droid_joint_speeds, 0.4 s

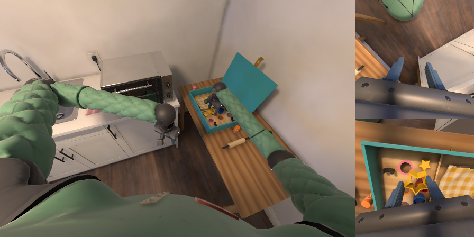R joints 38 22 -45 84 40 -99 81, 816 -125 114, -1 0 -100, 67 74 0, 49. L joints 67 48 -95 140 62 -88 76, 442 122 263, 0 0 -100, 30 96 0, 50. Torso joints 921. Base. Camera 138 15 872, 59 11 -80, 18 -98 0

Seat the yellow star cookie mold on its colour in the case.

[-0.02, -0.12, -0.04, -0.20, -0.10, 0.15, 0.01, 0.64, 0.00, -0.01, 0.00, 0.00, 0.00, -0.01, 0.01, 0.55, 0.000, 0.000, 0.000, 0.000]
